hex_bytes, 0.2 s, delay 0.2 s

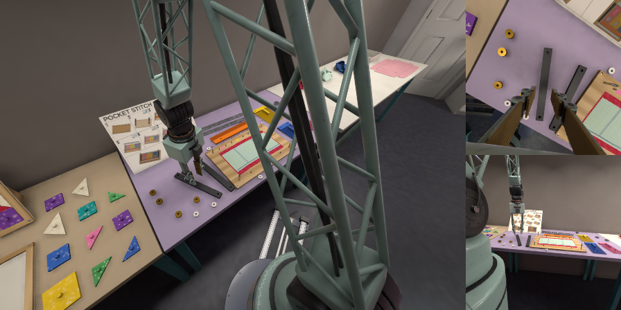R -165 616 438, 2 100 1, 47 -2 88, 44. Base. Head -13 48. Camera 705, 0 74 67, 100 0 0

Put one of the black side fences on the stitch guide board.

800800800800800800BFA800800800800800
